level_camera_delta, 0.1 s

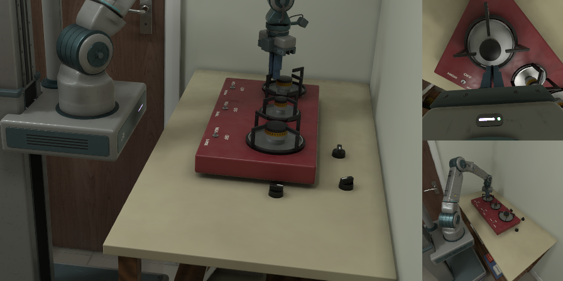R 206 679 1911, 0 100 -1, 59 -1 -81, 4. Base. Camera 1627, 1 42 91, 100 -3 0

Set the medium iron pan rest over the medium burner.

R499509500500500500496 B500500500
